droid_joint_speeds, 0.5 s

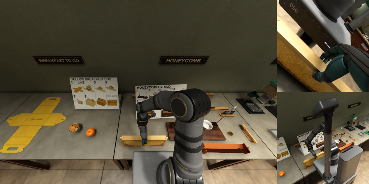R joints 3 26 29 124 4 67 -156, 257 122 129, 0 0 -100, -100 0 0, 32, tips 13 18 104, 20 62 105, 5 63 105. Torso joints 590. Base. Head 0 45. Camera 21 159 785, 71 0 -71, 0 -100 0

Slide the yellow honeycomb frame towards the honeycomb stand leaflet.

[0.00, 0.00, 0.00, 0.00, 0.00, 0.00, 0.00, 0.90, 0.004, 0.038, -0.016, -0.002, -0.021, -0.006, 0.000, -0.020, -0.006, 0.000, 0.000, 0.000, 0.000, 0.00, 0.00]
